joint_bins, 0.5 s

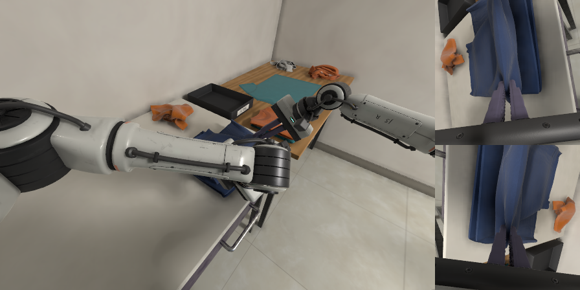R joints 65 64 -63 94 -90 56 78, 590 -285 902, 48 42 -77, 64 44 63, 8. L joints 96 -13 -102 92 57 -94 46, 466 -110 904, 65 10 -75, -64 -46 -62, 10. Torso joints 316. Base. Head -14 41. Camera 151 -21 1292, 73 -19 -66, -25 -97 0

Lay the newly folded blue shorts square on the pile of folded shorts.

110 145 128 139 136 106 117 12 121 116 120 127 124 129 141 16 128 128 128 128 128 128
